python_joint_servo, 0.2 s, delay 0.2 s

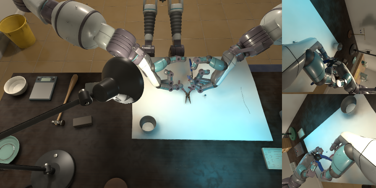R joints 131 52 -102 117 -72 34 -69, 671 27 155, -23 95 -19, 56 -2 -83, 59, tips 22 4 153, 22 113 155, 9 54 93. L joints 108 65 -79 121 100 -31 116, 685 62 169, -2 -100 -1, -57 0 82, 19, tips 25 -31 134, 25 -85 135, 9 -56 79. Torso joints 275. Camera 1100 -86 741, -50 -5 -87, -3 100 -5
right.servo_j([2.281, 0.906, -1.774, 2.039, -1.264, 0.594, -1.206])
right.gripper.move(0.059)
right.move_thumb(0.022, 0.004, 0.153)
right.move_index(0.022, 0.113, 0.155)
right.move_middle(0.009, 0.054, 0.093)
left.servo_j([1.884, 1.129, -1.372, 2.114, 1.751, -0.545, 2.017])
left.gripper.move(0.019)
left.move_thumb(0.025, -0.031, 0.134)
left.move_index(0.025, -0.085, 0.135)
left.move_middle(0.009, -0.056, 0.079)
torso.move(0.275)

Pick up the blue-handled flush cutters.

right.servo_j([2.353, 0.853, -1.855, 2.085, -1.421, 0.534, -0.974])
right.gripper.move(0.055)
right.move_thumb(0.022, 0.010, 0.153)
right.move_index(0.022, 0.108, 0.155)
right.move_middle(0.009, 0.054, 0.092)
left.servo_j([1.889, 1.130, -1.370, 2.116, 1.751, -0.549, 2.022])
left.gripper.move(0.005)
left.move_thumb(0.025, -0.035, 0.133)
left.move_index(0.026, -0.081, 0.134)
torso.move(0.272)
